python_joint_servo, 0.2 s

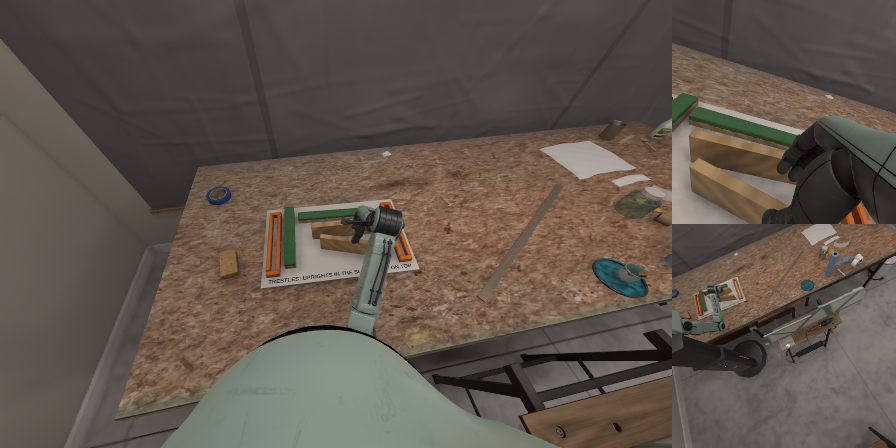R joints 27 16 115 18 -95 3, 604 -155 941, 7 24 -97, 96 -29 0, 47, tips 20 23 149, 27 88 150, 5 90 150, -16 91 145. Torso joints 628. Base. Head -8 50. Camera 106 -11 1604, 63 -9 -77, -14 -99 0
arm.servo_j([0.466, 0.276, 2.014, 0.307, -1.659, 0.045])
arm.gripper.move(0.047)
arm.move_thumb(0.020, 0.023, 0.149)
arm.move_index(0.027, 0.088, 0.150)
arm.move_middle(0.005, 0.090, 0.150)
arm.move_ring(-0.016, 0.091, 0.145)
torso.move(0.628)
base.move(0.000, 0.000, 0.000)
head.move(-0.144, 0.875)

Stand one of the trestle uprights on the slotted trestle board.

arm.servo_j([0.468, 0.232, 1.977, 0.305, -1.580, 0.020])
arm.move_thumb(0.019, 0.023, 0.149)
arm.move_index(0.027, 0.089, 0.150)
arm.move_middle(0.005, 0.088, 0.150)
arm.move_ring(-0.016, 0.090, 0.145)
head.move(-0.146, 0.873)
